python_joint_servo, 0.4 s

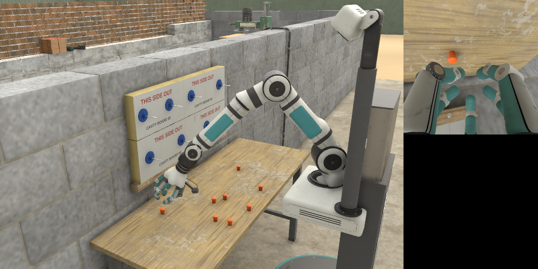R joints -28 32 104 6 11 -20, 650 314 107, 48 27 -84, 59 60 53, 42, tips 0 -29 147, 27 -9 146, 17 23 147, -17 23 147, -27 -9 146. Torso joints 454. Base. Camera -205 1345 882, 50 -79 -35, -85 -53 -2
arm.servo_j([-0.481, 0.553, 1.816, 0.096, 0.189, -0.356])
arm.gripper.move(0.042)
arm.move_thumb(0.000, -0.029, 0.147)
arm.move_index(0.027, -0.009, 0.146)
arm.move_middle(0.017, 0.023, 0.147)
arm.move_ring(-0.017, 0.023, 0.147)
arm.move_little(-0.027, -0.009, 0.146)
torso.move(0.454)
base.move(0.000, 0.000, 0.000)

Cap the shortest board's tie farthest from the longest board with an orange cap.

arm.servo_j([-0.494, 0.706, 1.541, -0.029, 0.578, -0.201])
arm.move_middle(0.017, 0.024, 0.146)
arm.move_little(-0.027, -0.009, 0.147)
